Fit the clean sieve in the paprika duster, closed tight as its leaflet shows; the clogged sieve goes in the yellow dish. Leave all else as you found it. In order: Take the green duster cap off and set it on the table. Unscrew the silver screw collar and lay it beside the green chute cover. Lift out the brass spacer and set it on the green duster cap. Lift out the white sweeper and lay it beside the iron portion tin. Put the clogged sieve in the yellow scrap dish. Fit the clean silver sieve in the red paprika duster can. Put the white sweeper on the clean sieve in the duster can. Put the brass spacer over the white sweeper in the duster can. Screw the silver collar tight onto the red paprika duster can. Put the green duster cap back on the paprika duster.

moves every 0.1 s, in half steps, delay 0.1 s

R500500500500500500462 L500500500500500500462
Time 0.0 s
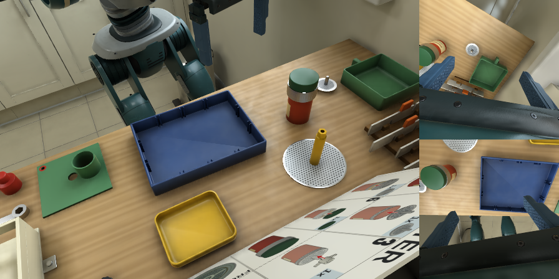C548 R504572361499600500424499435110e430528353 L561569413500600500576500565110e563526487

R504502501500516500500 L495498497500482500500
R511506504502542500500 L488494492502452502500
R517508504502564498500 L479498488503430503500
R520512506500578500500 L476510483501418504500
R522512506500586500500 L473520481500414502500e495492487
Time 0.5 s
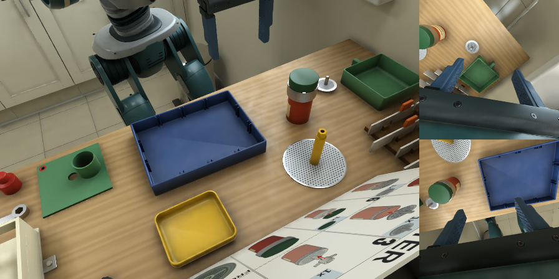C548 R507573362500600501406500466078e432528353 L558569411498600501545500589077e562525485

R524512505500588500500 L474526483501412504500e496492489
R522512506500588500500 L476524483499412504500e496496493
R522512506500586498500 L476526485499412504500e497496495
R522510506500586498500 L478526484498412502500
R522510506502588500500 L476526483498412502500
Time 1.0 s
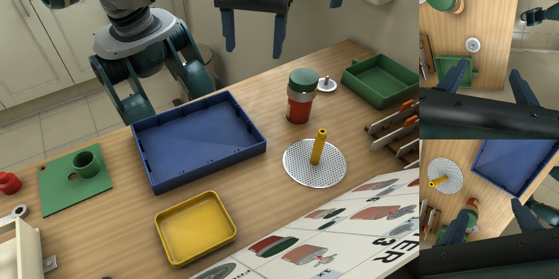C548 R513577363500600500412500547072e437527356 L551576406495600498463500593072e561523482

R522512508502588500500 L478526482497412503500
R522512508500588500500e519492514 L478526484497412503500
R522512506500586500500e520490516 L480526484497412503500
R522512506500586498500 L480526484496412501500
R522512506500588500500 L480526482494412501500e491486486
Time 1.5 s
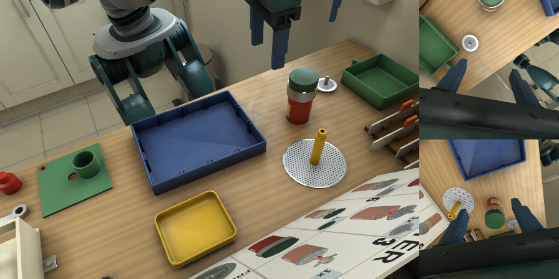C548 R519580365500600500476500597072e443525360 L545583401497600492406500534072e560522480

R522510506500588500500 L478526482494412501500e486478483
R522512506500586500500 L480526484496412499500e485482477
R522512506500586500500 L481526486496414499500e484486473
R520512506502582500500 L481530477479432490500
R518510506500576498500 L479534470458458476500
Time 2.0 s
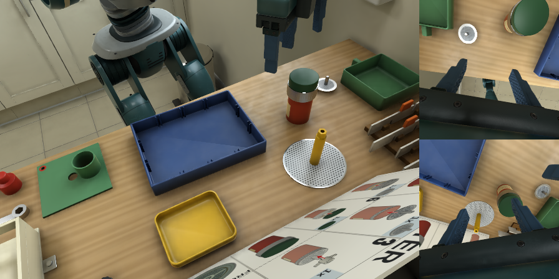C548 R525584367500600500555500583072e449525365 L539591396507599487411501455072e556518474

R517508504500572498500 L474536467446476467500
R517508504500568500500 L474534467447482462500
R517510503500566500500 L474532467449482462500
R517510504502570500500 L474532465446480456500
R520510506502580500500 L472532463442478447500
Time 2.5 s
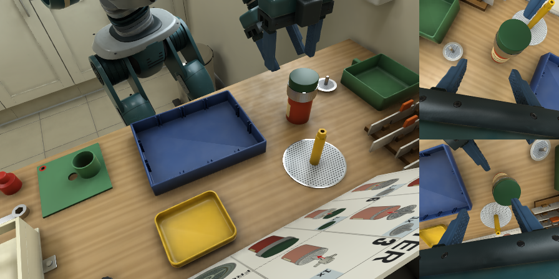C548 R530586368500600500595500530072e454526369 L533601388544575450424502435072e550514464

R522512506500586500500 L470526465444482451500
R522512506500586500500 L474518473455486461500
R522512508500586500500 L483510485472490473500
R522512508500584498500
R517510504500572498500 L500502498497498497500
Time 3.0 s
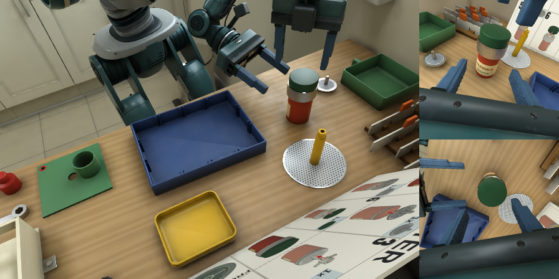C548 R535589370500600500587500451072e460528374 L526606381571531437434500425072e535534436

R513506503502550500500
R509504502502528500500
R502502500500512500500
R500500500
hold
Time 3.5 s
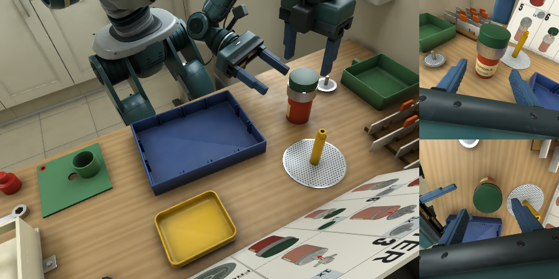C548 R538591371500600500566500425072e463529377 L526606381572531437434500425072e535535435

hold
R499526504 L523520481e500506498
R499550506 L545540462e503520497
R500552502 L554542454e508524500
R500536500 L552530456e509520502
R500518500 L543520464
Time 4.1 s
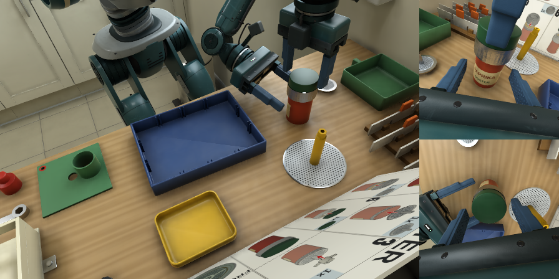C548 R538600372500600500567500425072e463533376 L536614373572531438435500424072e535538435

L531514473
L517508486
hold
L500500500
R500500500500500500472 L500500500500500500466
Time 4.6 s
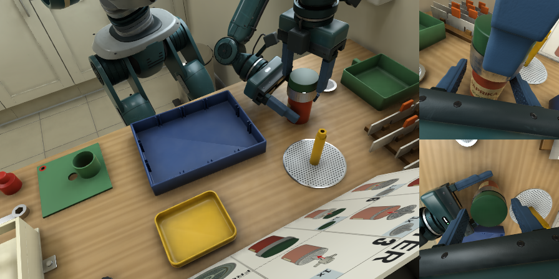C548 R538601371500600500567500425072e464534376 L541616368572531437434500425072e537541435

hold
hold
hold
hold
hold
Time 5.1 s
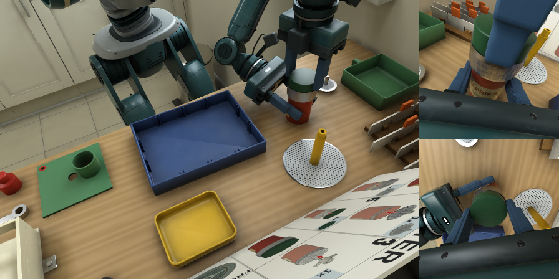C548 R538601372500600500567500425056e464534376 L541616368572531437434500425051e537541435

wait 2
R498490500
R498480500
R498472500
R500472498
R490460484
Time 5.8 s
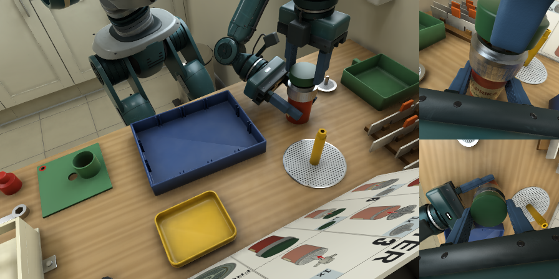C548 R538597371500600500567500425056e463532376 L541616368572531437434500425050e537541435

R478452464
R465472440
R455504424500498500500
R451522414e460502457
R451528414
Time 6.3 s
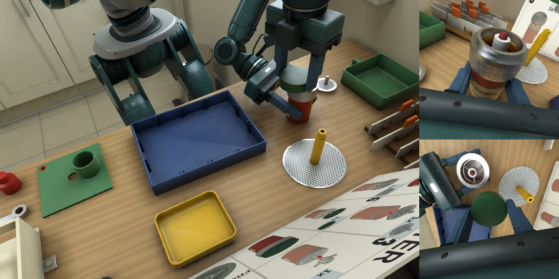C548 R529591357500600500567500426056e456528370 L541616368572531438434500425050e537541435

R451528414
R451532416
R454540420
R458552427
R470572445
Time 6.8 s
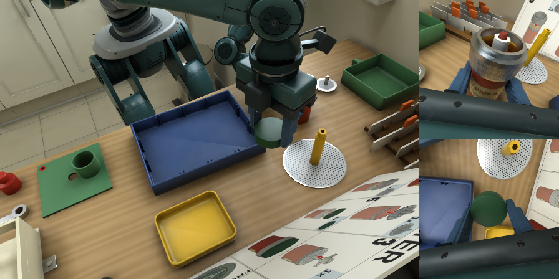C548 R516601334500600500567500426056e447533360 L541616368572531438434500425050e537541435

R479586461498498500500
R490584480
R496572491
R500552498
R500534500
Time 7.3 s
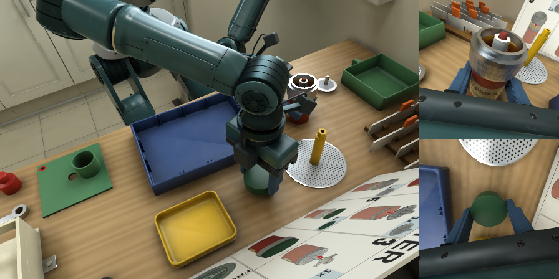C548 R512622327500600500568500427056e446545357 L541616368572531438434500425050e537541435

R500516500
R500504500
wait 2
R500504500500500500512
hold
R500502500
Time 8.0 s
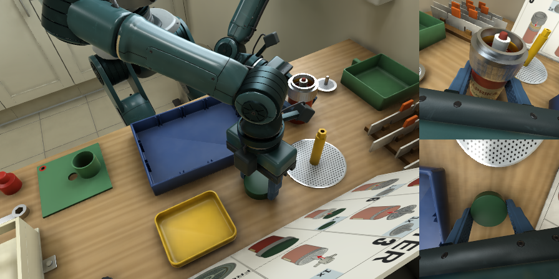C548 R512625327500600500568500427058e447548357 L541616368572531438434500425050e537541435

hold
R500488500
R500470500
R501444504500504500500
R504424509502508500500
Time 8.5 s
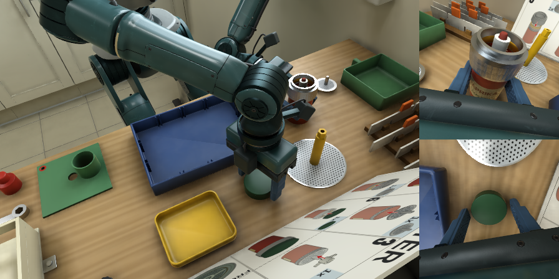C548 R512623327500600500568500427068e446546357 L541616368572531438434500425050e537541435

R513416522502512500504
R523418542500516500500
R536432564500516500500
R546454580500516500500e529462531
R551468587500516502500
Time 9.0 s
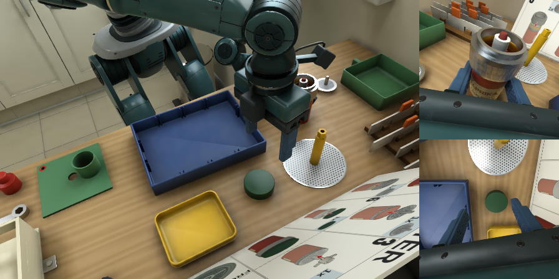C548 R517602336500600500559500419072e446534359 L541616368572531438434500425050e537541435

R552474589500516502500
R552476591502516500500
R552476591502516498500
R549490584500514500500
R543510575500514500500
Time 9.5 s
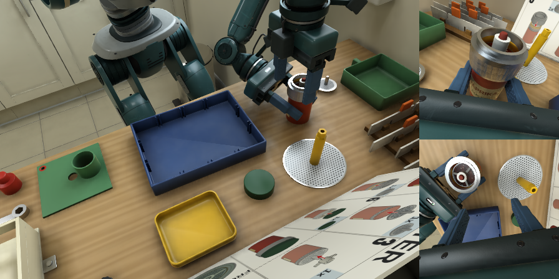C548 R531594360500600500545500411072e457528371 L541616368572531438434500425050e537541435

R530530553500510500500
R515544521
R505550503
R500548498
R500534500
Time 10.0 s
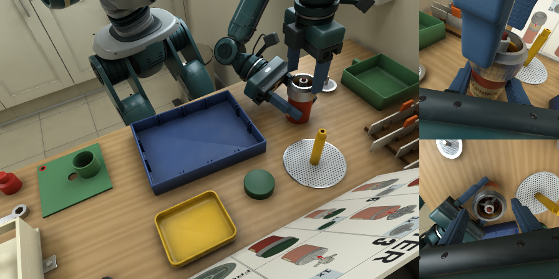C548 R538602372500600500539500408072e464533377 L541616368572531438434500425050e537541435

R500516498
hold
hold
R500500500500502500475
hold
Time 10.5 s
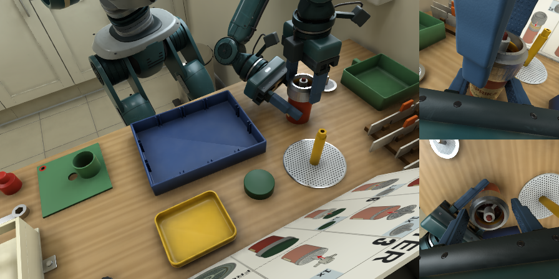C548 R538607372500600500539500408072e464536377 L541616368572531438434500425050e537541435

hold
hold
hold
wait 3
R500500500500452500500
R498500500500406500500
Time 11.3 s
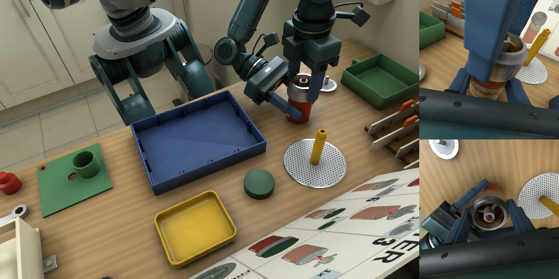C548 R538607372500600500538500408059e465536377 L541616368572531438434500425050e537541435

R498500500500392500500
R500500500498392500500
R500500500498392500500
R500500500498392500500
R498500500498390500500
